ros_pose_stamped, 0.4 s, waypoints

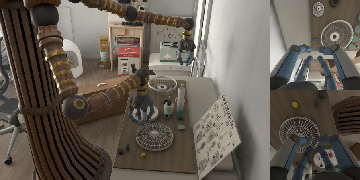R 527 -182 908, 0 0 -100, -37 93 0, 33, tips 0 -26 179, 26 0 178, 0 26 179, -26 0 179. L 790 407 1000, 0 0 -100, -70 -71 0, 33, tips 0 26 179, 26 0 178, 0 -26 178, -27 0 178. Base. Camera 623 -1470 1886, -9 85 -52, 99 10 0
right_pose: {position: {x: 0.5266, y: -0.1821, z: 0.9076}, orientation: {x: -0.190, y: 0.982, z: 0.002, w: 0.000}}
right_gripper: {position: 0.0328}
right_thumb: {thumb_x: 0.0000, thumb_y: -0.0263, thumb_z: 0.1789}
right_index: {index_x: 0.0263, index_y: -0.0001, index_z: 0.1784}
right_middle: {middle_x: -0.0003, middle_y: 0.0261, middle_z: 0.1785}
right_ring: {ring_x: -0.0264, ring_y: 0.0003, ring_z: 0.1786}
left_pose: {position: {x: 0.7900, y: 0.4067, z: 1.0005}, orientation: {x: 0.924, y: -0.381, z: -0.001, w: 0.002}}
left_gripper: {position: 0.0333}
left_thumb: {thumb_x: 0.0000, thumb_y: 0.0264, thumb_z: 0.1788}
left_index: {index_x: 0.0264, index_y: 0.0000, index_z: 0.1784}
left_middle: {middle_x: 0.0000, middle_y: -0.0264, middle_z: 0.1783}
left_ring: {ring_x: -0.0266, ring_y: 0.0000, ring_z: 0.1783}
base: {forward: 0.0000, left: 0.0000, turn_left: 0.000}

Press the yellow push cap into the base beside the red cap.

right_pose: {position: {x: 0.5514, y: -0.3292, z: 0.8862}, orientation: {x: -0.227, y: 0.974, z: -0.001, w: -0.001}}
right_gripper: {position: 0.0326}
right_index: {index_x: 0.0267, index_y: -0.0001, index_z: 0.1786}
right_middle: {middle_x: -0.0004, middle_y: 0.0265, middle_z: 0.1787}
right_ring: {ring_x: -0.0268, ring_y: 0.0003, ring_z: 0.1788}
left_pose: {position: {x: 0.7900, y: 0.4062, z: 1.0005}, orientation: {x: 0.924, y: -0.381, z: -0.002, w: 0.001}}
left_gripper: {position: 0.0338}
left_thumb: {thumb_x: 0.0000, thumb_y: 0.0267, thumb_z: 0.1789}
left_index: {index_x: 0.0268, index_y: 0.0000, index_z: 0.1785}
left_middle: {middle_x: 0.0000, middle_y: -0.0268, middle_z: 0.1785}
left_ring: {ring_x: -0.0270, ring_y: 0.0000, ring_z: 0.1784}
base: {forward: 0.0000, left: 0.0001, turn_left: 0.000}
